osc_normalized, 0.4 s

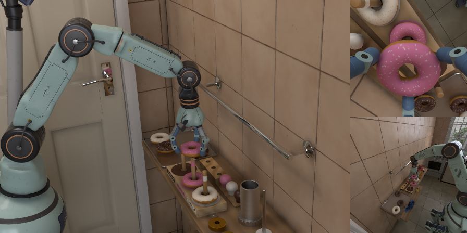R 489 -55 167, -1 0 -100, -51 86 1, 78, tips 0 -48 147, 41 23 147, -41 23 147. Base. Camera 233 -1442 903, 14 90 -40, 98 -18 -7

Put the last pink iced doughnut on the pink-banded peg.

[0.002, -0.017, -0.401, 0.006, 0.002, 0.005, 0.11, 0.000, 0.000, 0.000, 0.000, 0.000, 0.000, 0.000, 0.000, 0.000, 0.000, 0.000, 0.000]
